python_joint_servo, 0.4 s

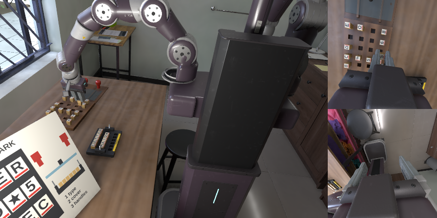R joints -5 -5 22 129 0 34 5, 306 -167 279, 0 0 -100, 0 -100 0, 94. L joints 89 43 40 64 34 38 -122, 147 631 91, 35 -2 -94, -9 -100 -1, 16. Torso joints 786. Base. Camera -739 223 661, 84 1 -54, 8 -99 10
right.servo_j([-0.081, -0.082, 0.387, 2.247, 0.000, 0.590, 0.081])
right.gripper.move(0.094)
left.servo_j([1.549, 0.746, 0.705, 1.119, 0.591, 0.670, -2.124])
left.gripper.move(0.016)
torso.move(0.786)
base.move(0.000, 0.000, 0.000)

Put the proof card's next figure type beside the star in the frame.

right.servo_j([-0.080, -0.082, 0.387, 2.247, 0.001, 0.590, 0.079])
left.servo_j([1.654, 0.541, 0.854, 1.297, 0.661, 0.598, -2.297])
left.gripper.move(0.013)
